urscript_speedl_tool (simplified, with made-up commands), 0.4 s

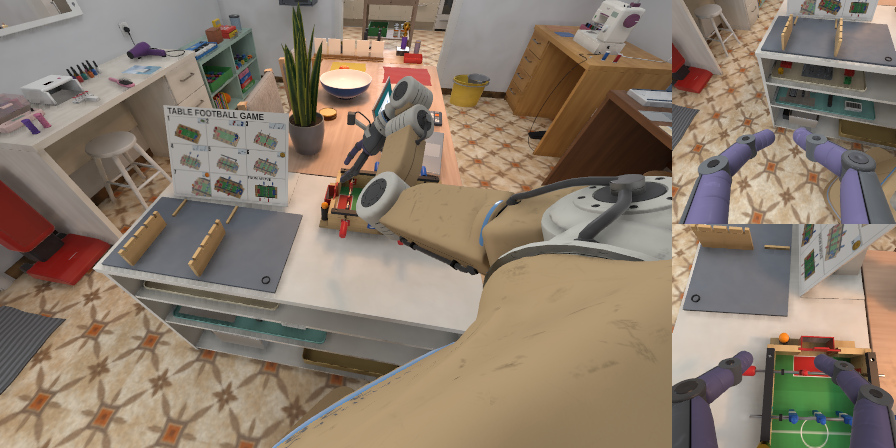R 29 435 591, -55 83 8, 15 0 99, 60, tips 0 -39 146, 0 38 146. L -542 438 -27, -7 64 76, 100 0 9, 17, tips 0 17 146, 0 -17 146. Base. Head -40 48. Camera 654, 0 74 67, 100 0 0

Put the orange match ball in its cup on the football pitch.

halt
